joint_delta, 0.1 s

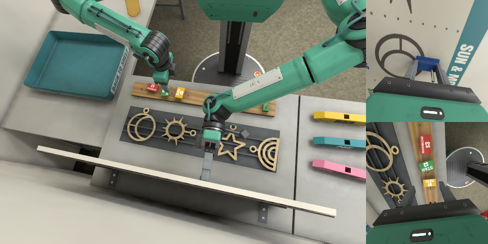R joints 109 53 -109 127 96 -80 -19, 450 -219 128, 2 0 -100, -100 -1 -2, 64. L joints 109 8 -126 89 12 -72 32, 790 -4 253, 100 1 0, 0 0 100, 47. Torso joints 617. Base. Camera 823 22 837, -29 -20 -94, -21 97 -14

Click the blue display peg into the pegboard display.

R497498499493500501495500 L492496499468497522498490 B500500500
